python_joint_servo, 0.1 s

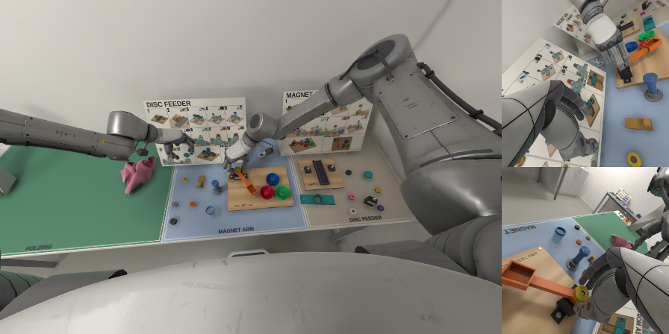R joints 86 34 -123 90 -18 20 83, 516 18 81, 1 0 -100, -26 97 0, 31, tips 15 27 134, 25 74 136, 7 74 135, -11 44 71. L joints 87 69 -128 113 37 -3 44, 576 239 133, 0 -1 -100, -51 86 -1, 41, tips 14 -22 134, 25 -79 136, 7 -80 135, -11 -43 71. Torso joints 809. Base. Head -5 57. Camera 126 -5 694, 54 -5 -84, -9 -100 0
right.servo_j([1.506, 0.592, -2.146, 1.578, -0.307, 0.351, 1.441])
right.gripper.move(0.031)
right.move_thumb(0.015, 0.027, 0.134)
right.move_index(0.025, 0.074, 0.136)
right.move_middle(0.007, 0.074, 0.135)
right.move_ring(-0.011, 0.044, 0.071)
left.servo_j([1.522, 1.200, -2.225, 1.979, 0.650, -0.046, 0.775])
left.gripper.move(0.041)
left.move_thumb(0.014, -0.022, 0.134)
left.move_index(0.025, -0.079, 0.136)
left.move_middle(0.007, -0.080, 0.135)
left.move_ring(-0.011, -0.043, 0.071)
torso.move(0.809)
base.move(0.000, 0.000, 0.000)
head.move(-0.088, 0.994)

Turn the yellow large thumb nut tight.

right.servo_j([1.532, 0.604, -2.149, 1.604, -0.306, 0.350, 1.456])
right.gripper.move(0.039)
right.move_thumb(0.014, 0.023, 0.134)
right.move_index(0.025, 0.078, 0.136)
right.move_middle(0.007, 0.078, 0.135)
right.move_ring(-0.011, 0.044, 0.070)
